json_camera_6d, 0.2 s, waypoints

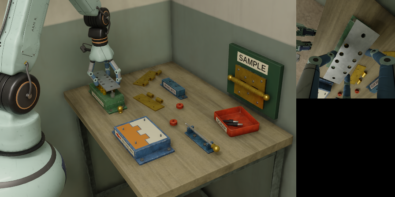R -171 -75 1456, 6 87 49, 88 -27 39, 83, tips 0 -33 150, 47 33 146, -47 33 146. Base. Camera 728, -6 -87 -49
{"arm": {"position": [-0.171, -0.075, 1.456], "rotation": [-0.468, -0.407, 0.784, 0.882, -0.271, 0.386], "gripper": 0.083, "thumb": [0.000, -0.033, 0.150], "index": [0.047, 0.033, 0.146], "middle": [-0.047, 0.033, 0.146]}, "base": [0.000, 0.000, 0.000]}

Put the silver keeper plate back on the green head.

{"arm": {"position": [-0.170, -0.071, 1.458], "rotation": [-0.468, -0.407, 0.784, 0.882, -0.271, 0.386], "gripper": 0.068, "thumb": [0.000, -0.019, 0.147], "index": [0.046, 0.025, 0.146], "middle": [-0.046, 0.024, 0.146]}, "base": [0.000, 0.000, 0.000]}
